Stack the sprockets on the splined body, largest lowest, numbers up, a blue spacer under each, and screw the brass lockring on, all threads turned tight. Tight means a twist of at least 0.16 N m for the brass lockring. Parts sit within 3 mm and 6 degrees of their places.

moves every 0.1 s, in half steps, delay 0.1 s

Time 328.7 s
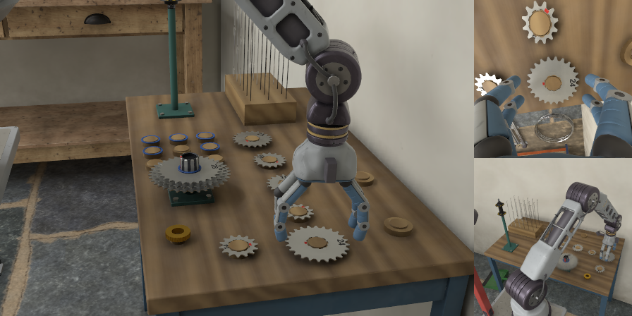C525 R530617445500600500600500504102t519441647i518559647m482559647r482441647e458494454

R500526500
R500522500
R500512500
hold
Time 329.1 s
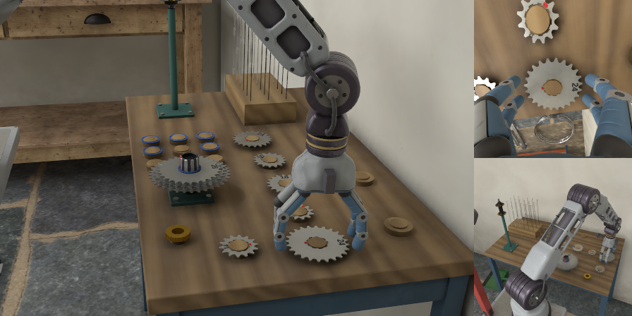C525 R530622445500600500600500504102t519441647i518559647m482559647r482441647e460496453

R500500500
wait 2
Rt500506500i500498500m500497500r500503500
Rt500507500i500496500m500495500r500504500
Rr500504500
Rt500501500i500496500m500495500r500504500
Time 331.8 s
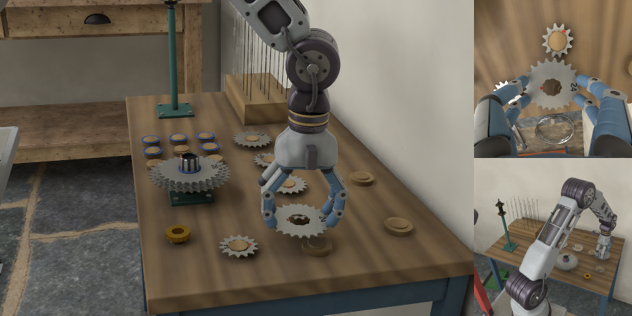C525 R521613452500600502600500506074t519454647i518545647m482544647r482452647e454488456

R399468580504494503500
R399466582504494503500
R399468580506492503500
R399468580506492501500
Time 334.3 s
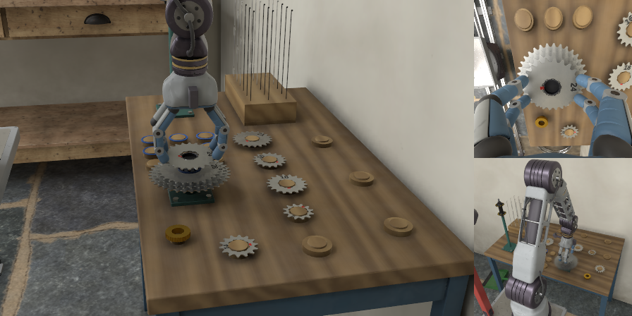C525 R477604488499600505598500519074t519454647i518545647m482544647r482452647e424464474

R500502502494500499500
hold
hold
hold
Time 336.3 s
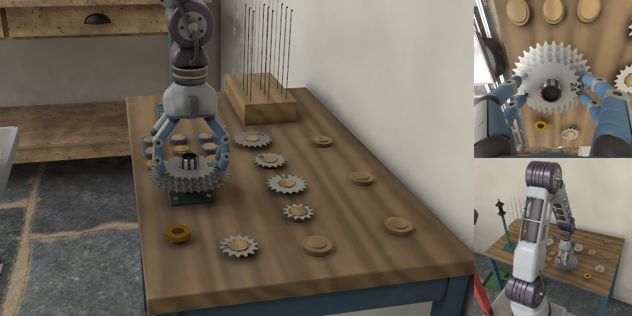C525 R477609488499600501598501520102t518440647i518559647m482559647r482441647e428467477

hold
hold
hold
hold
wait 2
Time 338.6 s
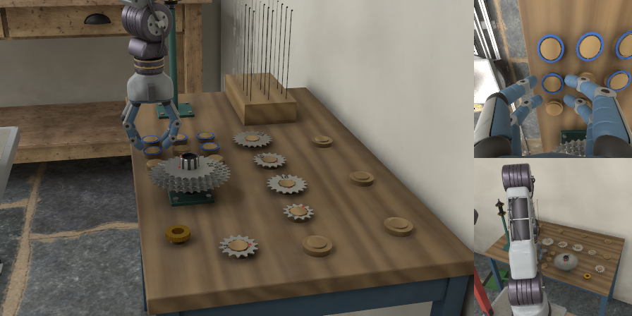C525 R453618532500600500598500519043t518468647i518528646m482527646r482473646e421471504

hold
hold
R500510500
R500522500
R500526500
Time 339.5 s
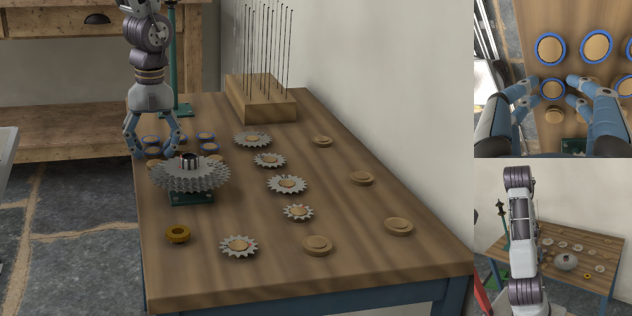C525 R453623532500600500598500519043t518470647i518529646m482529647r482471646e424474507

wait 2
Rt500504500i500497500m500497500r500503500
Rt500507500i500494500m500493500r500507500
Rt500510500i500491500m500490500r500510500
Rt500505500i500496500m500495500r500505500
Rt500505500i500496500m500495500r500505500
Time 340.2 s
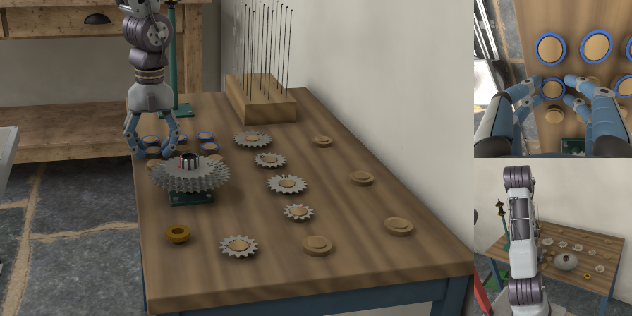C525 R453623532500600500598500519028t518478647i518523646m482522647r482478647e424474507

Rt500502499i500498499m500498499r500502499
Rt500504499i500495499m500494499r500505499
Rt500504498m500495498
hold
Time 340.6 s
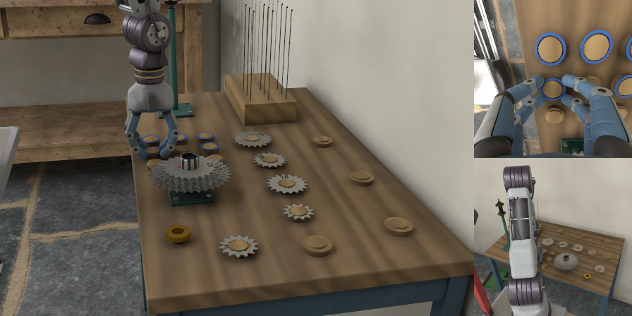C525 R453623532500600500598500519026t519479647i518522646m482520647r482480646e424474507

Rr500503499
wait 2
R500488500
R500474498
R509464483502500500500
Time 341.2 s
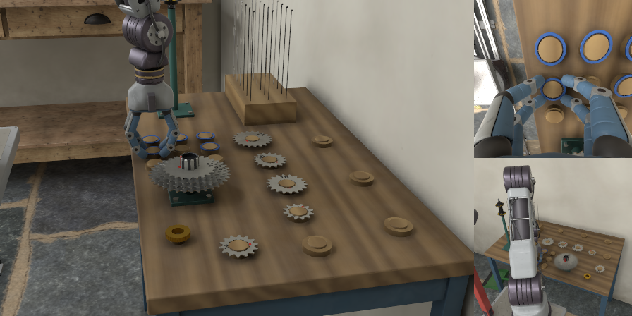C525 R453622532500600500598500519026t519479646i518522646m482520646r482480646e423472505

R518462465
R533458439504500501500
R544456418506500501500
R553456402
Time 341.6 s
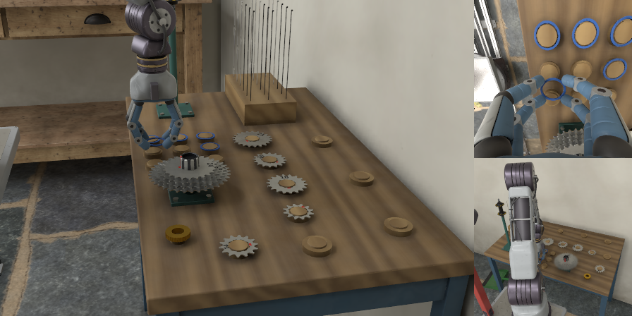C525 R457615525500600501598500519026t519479646i518522646m482520646r482480646e421468498

R556456396504500503500
R556458396504500503500
R556460398504500501500
R550470407504500501500
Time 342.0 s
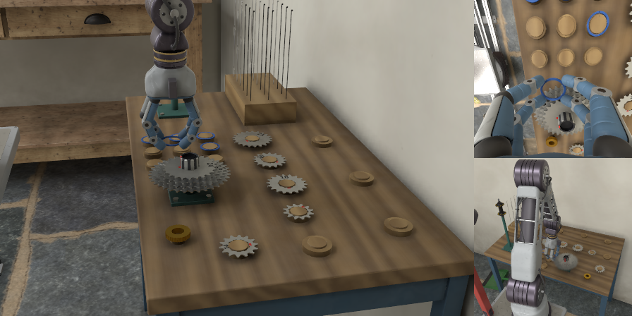C525 R468606504498600506598501519026t519479646i518522646m482520646r482480646e421464482

R542484422504500501500
R526508454504500501500
R509524481
R501522496
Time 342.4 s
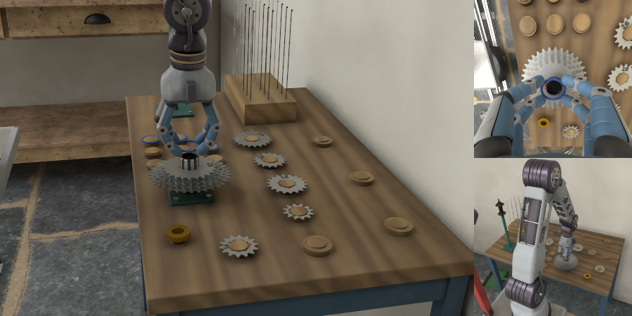C525 R476602489497600509598501519026t519479646i518522646m482520646r482480646e423463473

hold
R500500500500500500500
hold
hold
R500504498500500498500
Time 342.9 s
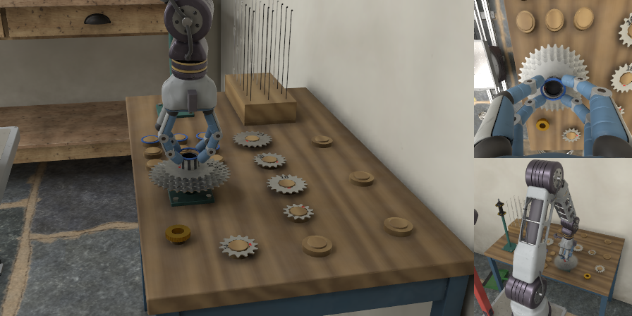C525 R476605488497600509598501519026t519479646i518522646m482520646r482480646e425465473

R500506498503500496500
hold
R502502502
R501502504
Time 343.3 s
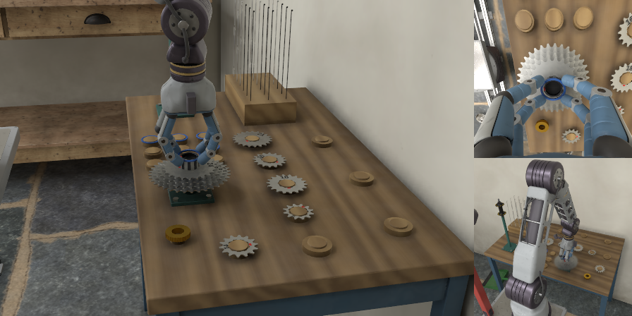C525 R476606488499599511598499519026t519479646i518522646m482520646r482480646e425465473

R497502504
R498502502496500499500
R502502502492500499500
R502502502490500498500
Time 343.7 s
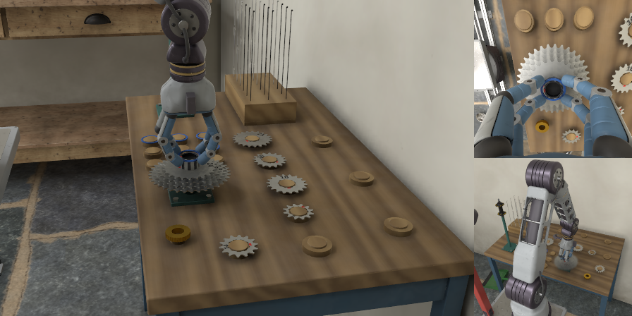C525 R476606488499600508598499519026t519479646i518522646m482520646r482480646e425465474

R500500502492500499500
R500500502494500499500
hold
hold
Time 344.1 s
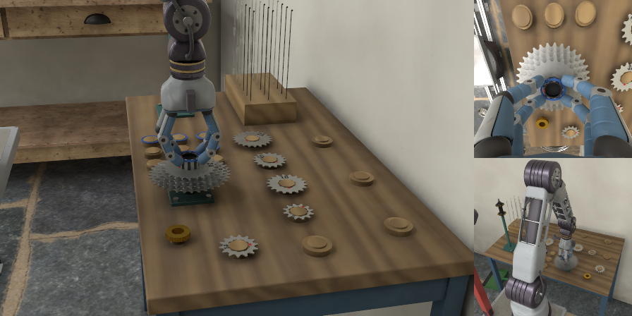C525 R476606489500600504598500519026t519479646i518521646m482520646r482480646e425465475

R500500500
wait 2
R500512500496500499500
R500520502494500501500
R500518502
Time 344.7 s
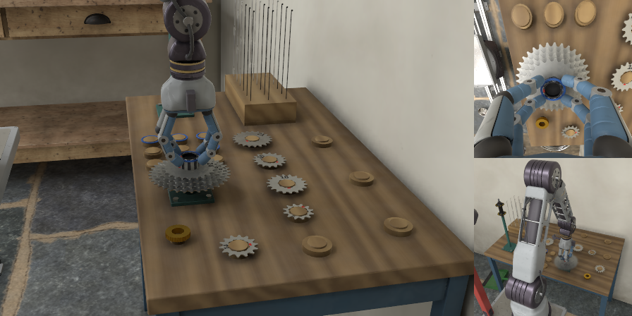C525 R476607488500600503598499519026t519479646i518522646m482520646r482480646e426465476

hold
hold
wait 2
Rt500502500i500498500m500498500r500502500
Rt499500500i500499500m500499500r500501500
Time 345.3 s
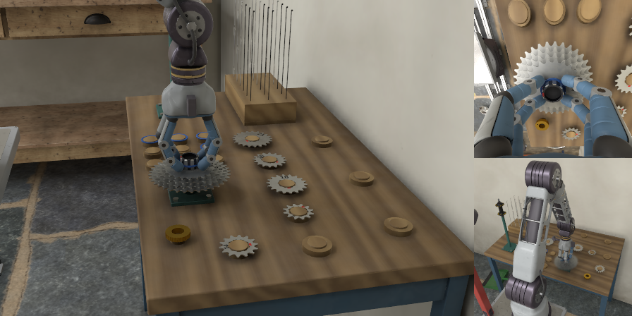C525 R476609489499600501598500519026t519479646i518522646m482520646r482480646e428466477

Rt500499500i500501500m500501500r500499500
hold
Rt500499500i500501500m500501500r500499500
Ri500502500m500502500r500498500
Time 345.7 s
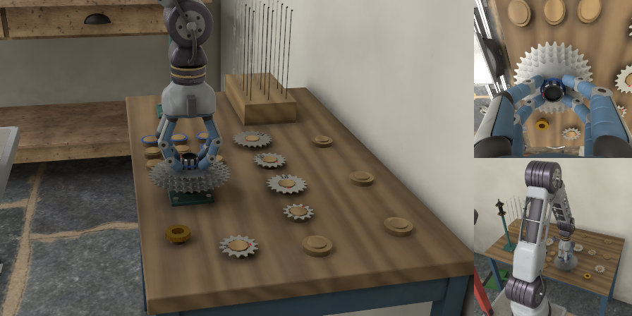C525 R476609489499600501598500519029t519478647i518523647m482522646r482478646e427466477

Rt500495500i500505500m500506500r500494500
Rt500494500i500506500m500507500r500492500
Rr500494500
Rt500497500
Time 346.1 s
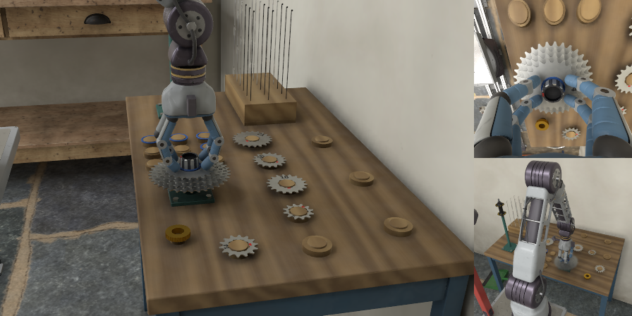C525 R476609489499600501598500519040t518472647i518528647m482528646r482472647e428466477

hold
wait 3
R500480500500494500500t500497500i500504500m500504500r500497500
R503462505500486500500t500493500i500507500m500507500r500493500
R515456529500480500500t500490500i500510500m500510500r500490500
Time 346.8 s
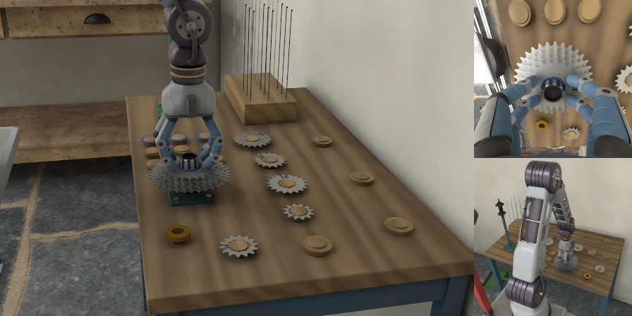C525 R476607489499600501598500521046t518469647i518531647m482531646r482469647e425465476

R529470558498476500500t500489500i500511500m500511500r500489500
R542492586498474500500t500489500i500512500m500512500r500489500
R550514602500474500500t500489500i500512500m500512500r500488500
R555530609502474500500t500490500i500511500m500511500r500489500
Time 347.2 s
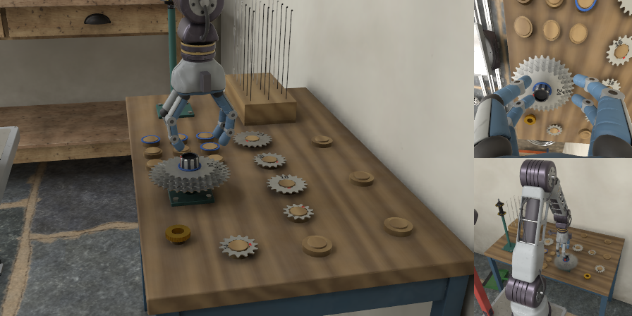C525 R483602502500600500593501538072t518455647i518544647m482544647r482456647e428468484

R555530609502474500500
R554530611500474500500
R554530611500474498500
R553530608500474498500
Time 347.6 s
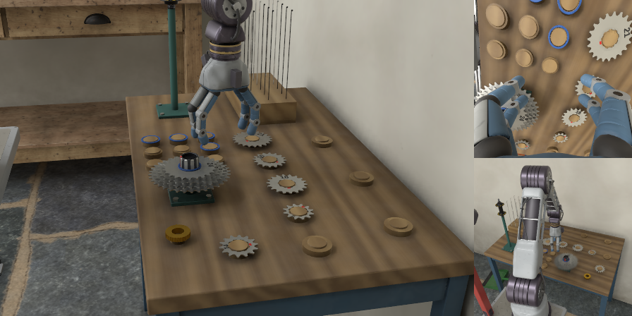C525 R494608524499600499584501554089t518447647i518552647m482552647r482448647e437478497

R551530604502474498500
R545526593502474500500
R538524575502476500500
R527520553500478498500
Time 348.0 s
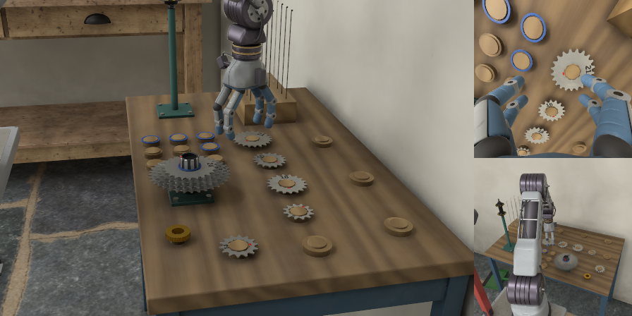C525 R504614544499600500573501569089t518447647i518553647m482553647r482447647e444490508

R517518531500482498500
R506510513
R502504502
hold
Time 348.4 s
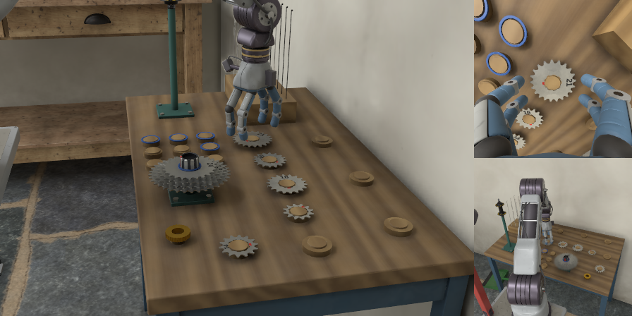C525 R507617550500600499565501576089t518447647i518553647m482553647r482447647e446494511

hold
R500500500
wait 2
R500512500
R500522500
R500526500
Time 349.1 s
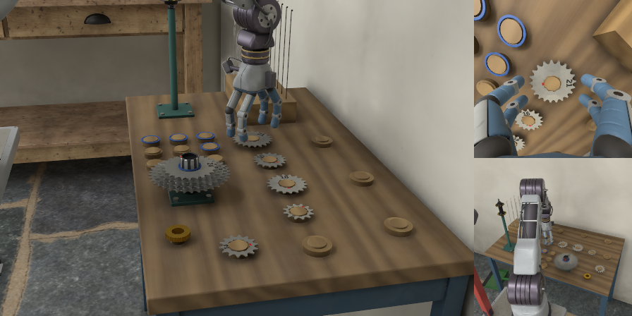C525 R507619550500600500566500575089t518447647i518553647m482553647r482447647e447495511

R500520500
hold
hold
R500500500
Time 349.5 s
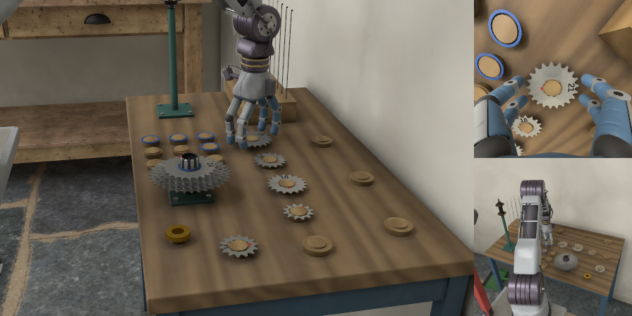C525 R507622550500600500566500575089t518447647i518553647m482553647r482447647e447497512

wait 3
Rt500506500i500497500m500497500r500503500
Rt500508500i500496500m500495500r500505500
Rt500506500i500496500m500495500
Rt500502500i500496500m500495500r500505500
Ri500496500m500495500r500505500
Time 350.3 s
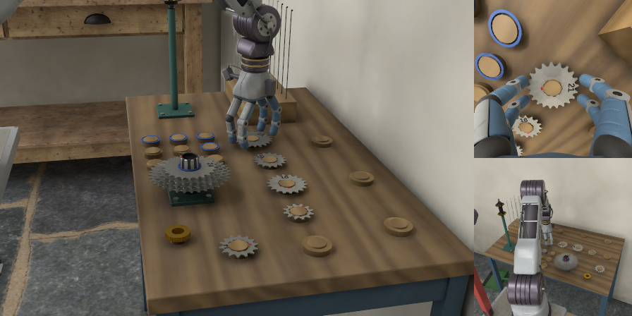C525 R507622550500600500566500575079t518454647i518549647m482548647r482452647e447497512

Ri500496500m500495500r500505500
Rt500502500i500495500m500495500r500505500
Ri500495500m500495500r500505500
Rt500503500i500495500m500499500r500499500
Rt500504500i500501500m500501500
Rt500505500r500498500
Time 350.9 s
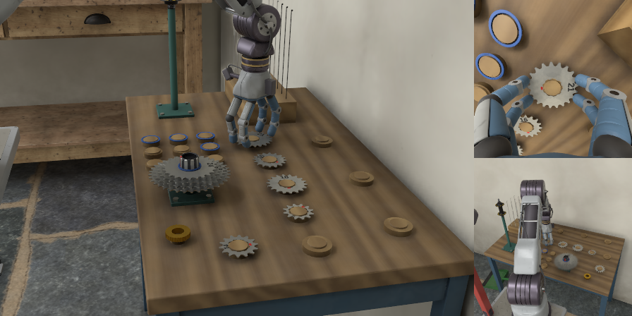C525 R507621550500600500566500575070t518458647i518544647m482543647r482456647e447496512

Rt500505500
Rt500505500
Rt500505500
R500502500t500505500
Rt500505500
Rt500503500i500495500m500495500r500505500
Rt500506498i500490499m500489499r500510499
Rt500507498i500488499m500488499r500511499
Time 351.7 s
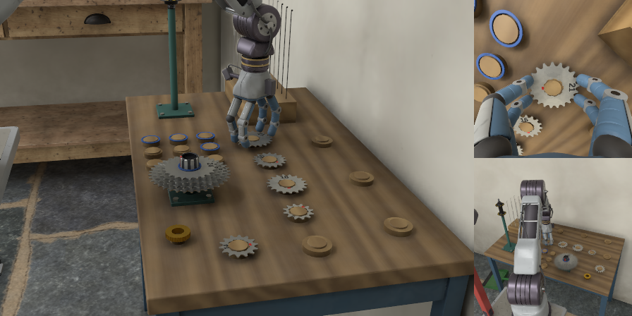C525 R507621550500600500566501575066t518462647i518545647m482543647r482456647e447496512

hold
Rt500508499
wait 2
R500490500
R499478496
R491464480502506500500
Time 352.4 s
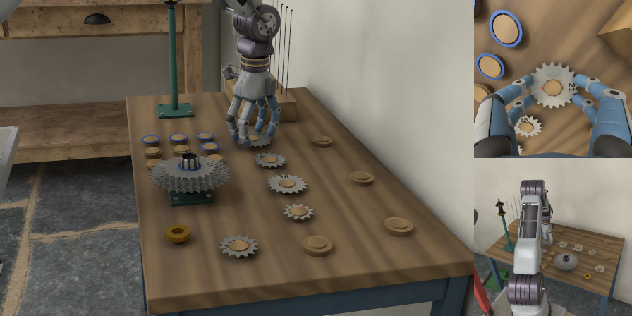C525 R507620550500600500566500575063t519462646i518542646m482541646r482460646e447495511

R481460458502514502500
R466458427502522502500
R452462403502528502500
R444464387504530503500
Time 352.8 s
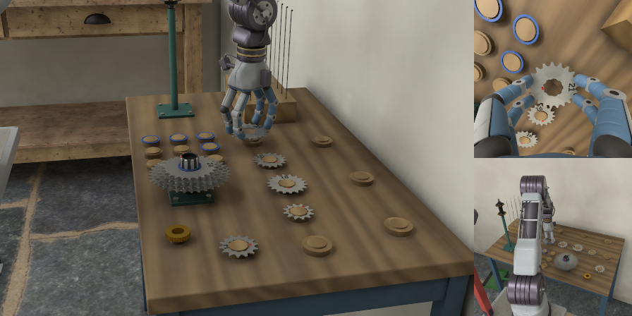C525 R502613539499600501574500568063t519462646i518542646m482541646r482460646e441484502

R443464383503530505500
R443464381501530504500
R443464381501530504500
R441464382504530503500
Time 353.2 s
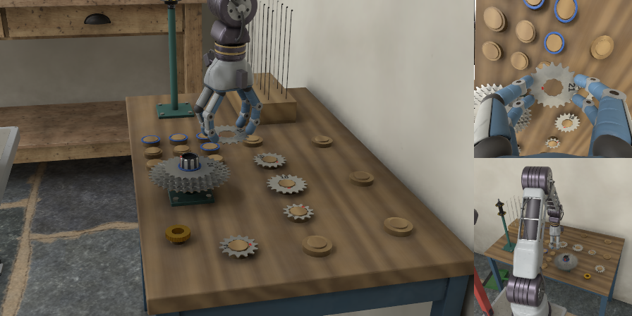C525 R490605515497600504586500550063t519462646i518542646m482541646r482460646e432471487

R443466385504530503500
R449476396502530502500
R458490412501530504500
R473510445502526502500
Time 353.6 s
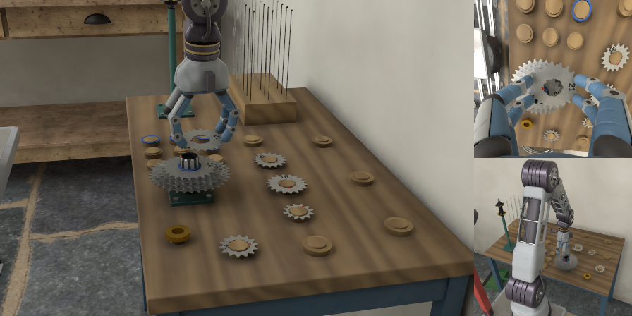C525 R479600493497600507595500531063t519462646i518542646m482541646r482460646e422463474

R488524476502520502500
R499522496
hold
hold
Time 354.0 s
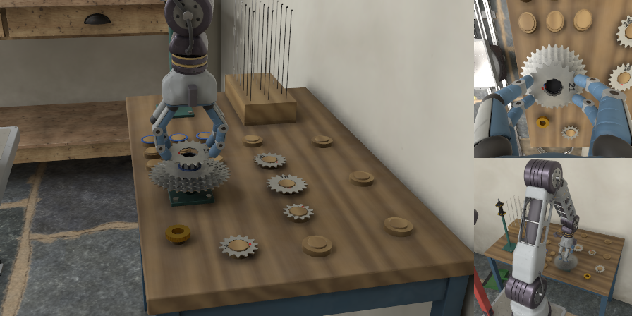C525 R476603488497600509598501520063t519462646i518542646m482541646r482460646e424464473

R500500500
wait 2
R498502500
R498506498
R500506500
